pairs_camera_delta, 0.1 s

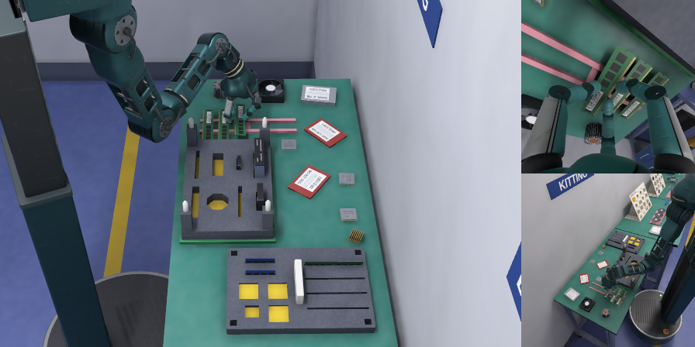R -65 -159 1993, -7 70 71, -100 -3 -6, 27, tips 0 -22 152, 19 11 151, -19 11 151. Base. Camera 1351, 1 -70 -71

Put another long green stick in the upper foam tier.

position x=+0 y=-6 z=-6 rotation rx=-0.1 ry=-0.1 rz=+0.0 grip=-15 thumb thumb_x=+0 thumb_y=+3 thumb_z=-1 index index_x=-1 index_y=+0 index_z=+0 middle middle_x=+2 middle_y=-1 middle_z=-1 | base forward=+0 left=+0 turn_left=+0.0
